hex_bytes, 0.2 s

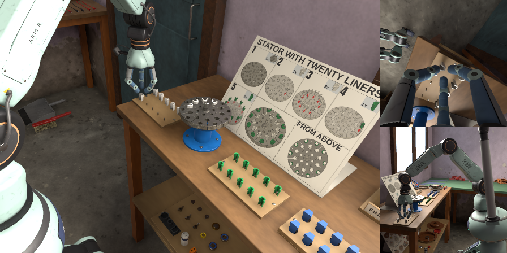R -132 508 886, 0 100 0, 79 0 61, 19, tips 0 -17 147, 15 9 146, -15 9 146. Base. Camera 568, 4 60 80, 100 -7 0

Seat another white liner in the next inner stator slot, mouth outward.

80080089A800800800DD4800800800800800800800800800800800800
